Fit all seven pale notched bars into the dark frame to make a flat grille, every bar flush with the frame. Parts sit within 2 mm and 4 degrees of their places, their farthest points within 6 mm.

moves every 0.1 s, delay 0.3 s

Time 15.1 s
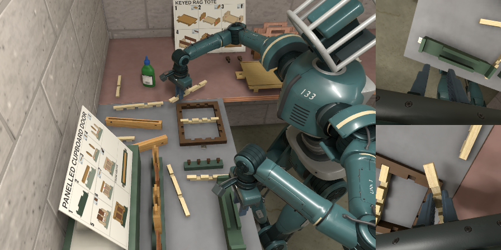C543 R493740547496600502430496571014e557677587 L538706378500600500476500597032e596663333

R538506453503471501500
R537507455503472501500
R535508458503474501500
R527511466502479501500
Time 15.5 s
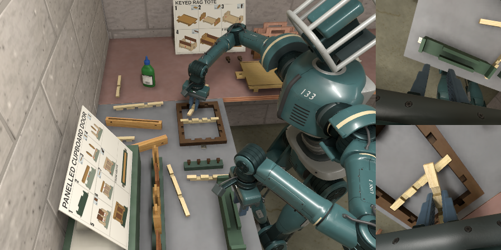C543 R507741530493600503409493540014e556679586 L538706378500600500476500597032e596663333

R519512476501485500500e489516486
R509508488501492500500
R503503496
hold
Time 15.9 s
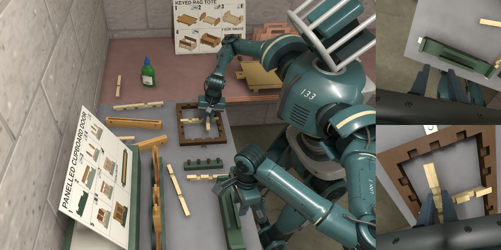C543 R523745510490599504400490499014e551689579 L538706378500600500476500597032e596663333

R500500500
R500501500
R500506498500501500500
R500511497
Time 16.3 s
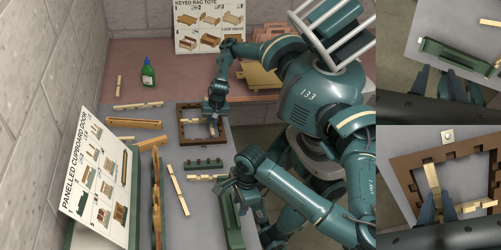C543 R526747507490599505401490491014e549691577 L538706378500600500476500597032e596663333

R500510496
R500506496499500500500
R500504498498500500500
R500503499497500500500
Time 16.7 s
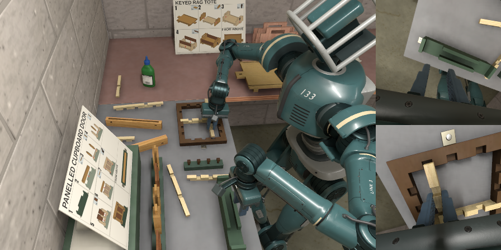C543 R526749506490599505401490492014e549693576 L538706378500600500476500597032e596663333

R500503500497500500500
R501503500497500500500
R503503501
R504501501
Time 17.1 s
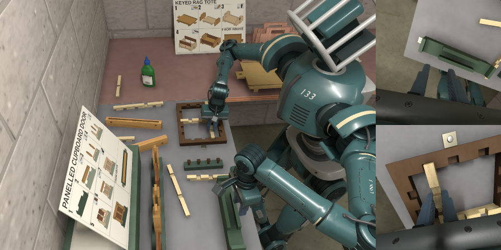C543 R526751505490599502401490493014e550693577 L538706378500600500476500597032e596663333

R504501501
R504502500500501498500
R504503500500501496500
R503505500500501494500
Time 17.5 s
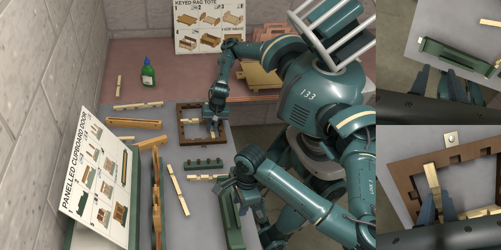C543 R527752506489599499401489493014e551692578 L538706378500600500476500597032e596663333

R502506500501501492500
R501506500501501492500
R500504500500501494500
hold
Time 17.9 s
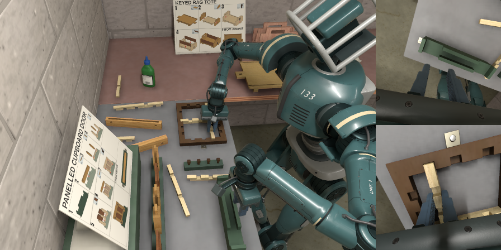C543 R527753506493600499401493493014e551692578 L538706378500600500476500597032e596663333

R500502500
hold
R500502500500501500518
hold
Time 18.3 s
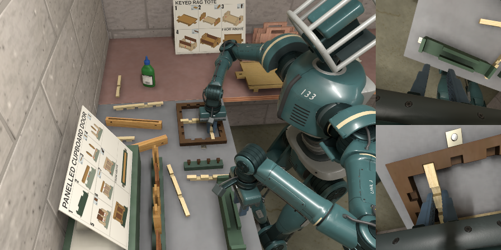C543 R527754506501600500400501493014e549693576 L538706378500600500476500597032e596663333

R500502500
hold
R500498500
R500490500
R499481496500502500500
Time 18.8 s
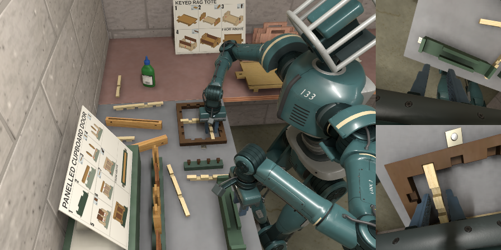C543 R527755506501600500400501493032e549694576 L538706378500600500476500597032e596663333

R497478483500512500500
R495480467500524500503
R492483453500535500500
R491485443500542500500e465522444
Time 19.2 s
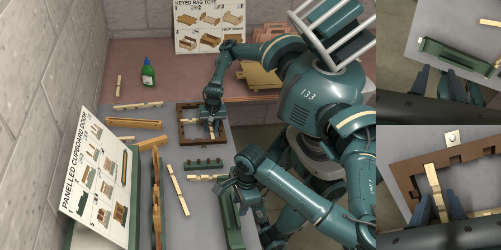C543 R527751505501600500400501495032e549693576 L538706378500600500476500597032e596663333

R491487439500545500500e460506440
R491489438500545500500e460491442
R491491439500546500500e463482443
R491493439500546501500e472485442
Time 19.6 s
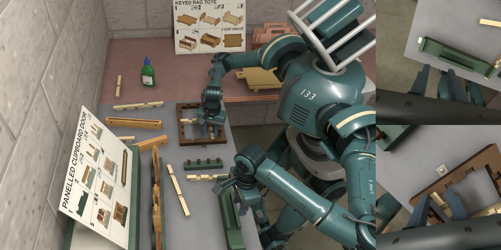C543 R524744490501600500405501531035e538702559 L538706378500600500476500597032e596663333

R490497440500545501500e481489443
R491502443499542500500e491497445
R493511456499533500500e499505458
R496517471499523500500e504510473
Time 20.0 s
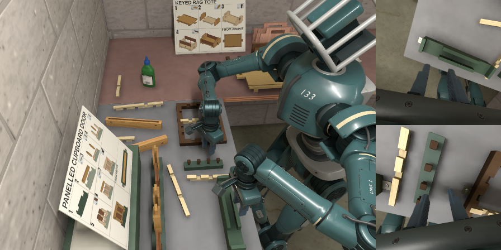C543 R521740465501600501443500582035e523697535 L538706378500600500476500597032e596663333

R497513486499512500500
R499505495
hold
hold
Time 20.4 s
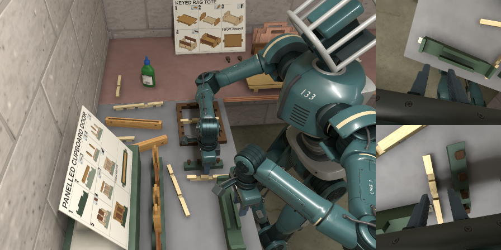C543 R518743442501600501496499600035e521697516 L538706378500600500476500597032e596663333

R499511500
R499521499499499500500
R500525499
R500522499500500500465
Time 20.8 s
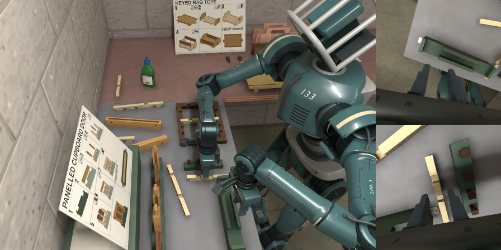C543 R517745441501600501500499600035e522698515 L538706378500600500476500597032e596663333

R500514500500500500500
R499506500
hold
hold
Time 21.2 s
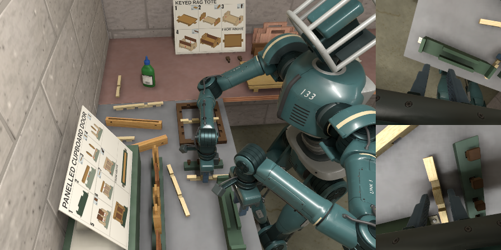C543 R517752441501600500499500600035e523702515 L538706378500600500476500597032e596663333

hold
R500498500
R500486502
R500472507
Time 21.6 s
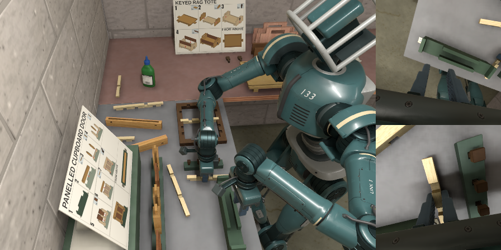C543 R517755441501600500499500600014e524702515 L538706378500600500476500597032e596663333

R499462521501500501500
R497461537502499502500e491480530
R495473553503498502500e492472547
R494488564504498502500e500477558
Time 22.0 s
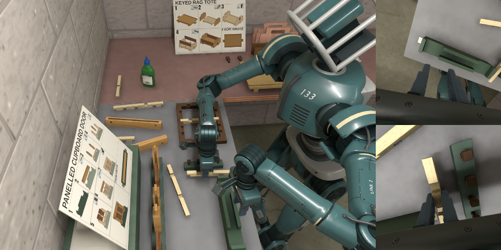C543 R517749442501600500499500600014e523700516 L538706378500600500476500597032e596663333

R494502569504498502500e511487563
R494510570504498502500e519492562
R494515569504498501500e525492560
R493515565504499502500e527490553
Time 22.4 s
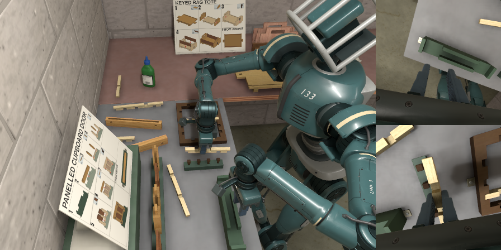C543 R515738462497600503497497600014e520691534 L538706378500600500476500597032e596663333

R495515553503499502500
R496513539502499501500
R498509521
R499503508
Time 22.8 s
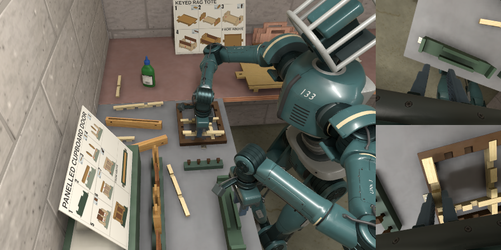C543 R512743493494599508494491599014e530688559 L538706378500600500476500597032e596663333

hold
hold
hold
hold
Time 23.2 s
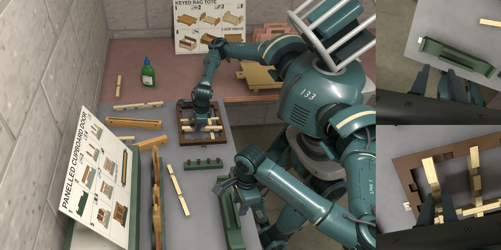C543 R511746501493599510493490599014e535686567 L538706378500600500475500597032e596663333

R499505499
R499510498
R501510498
R503506499
R502507500500500499500
R500506501501500497500
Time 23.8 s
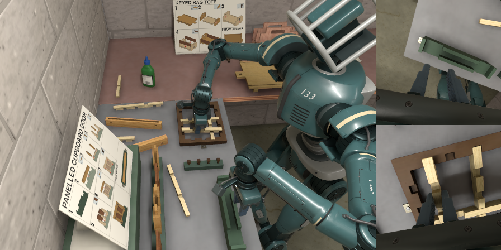C543 R511749501494599510493490599014e535687567 L538706378500600500476500597032e596663333

R499506500501500495500
R499505499500500496500
R499503498
R500501496500500499500
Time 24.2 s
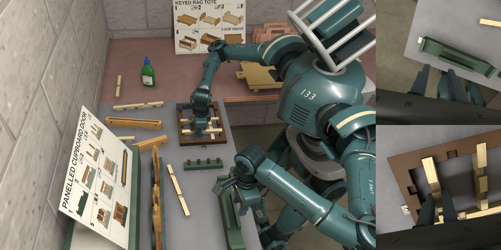C543 R512751500497599510493489599014e535688566 L538706378500600500476500597032e596663333

R500501495
R500502495
R500503496496500500500
R500504496493500500500
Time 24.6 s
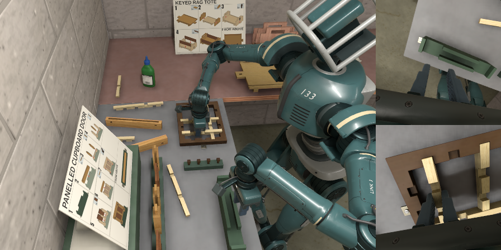C543 R511752500499599511492489599014e534689565 L538706378500600500476500597032e596663333

R500506497492500500500
R500506498492500500500
R500504498494500500500
R500502499
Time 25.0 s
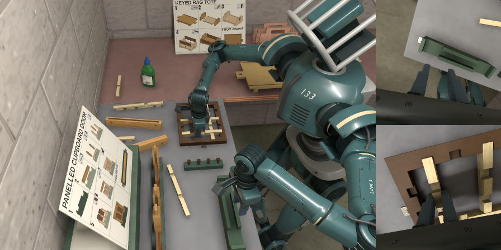C543 R511753500500600507492494599014e535689566 L538706378500600500476500597032e596663333

hold
hold
R500502499500500499518
hold
hold
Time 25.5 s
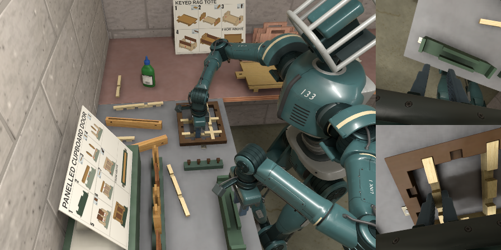C543 R511754500500600500492500600014e538688569 L538706378500600500476500597032e596663333

hold
R500494500
R499485500
R497480492499504501500
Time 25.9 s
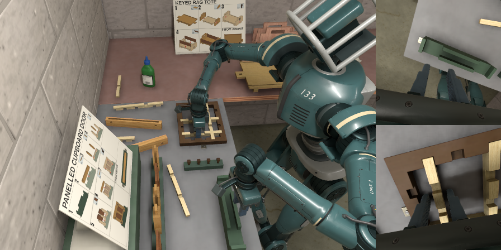C543 R511755500501600500492500600032e538689569 L538706378500600500475500597032e596663333

R494480478499511501500
R491482462499519502500
R487485449499526503500e472508457
R484487441498529503503
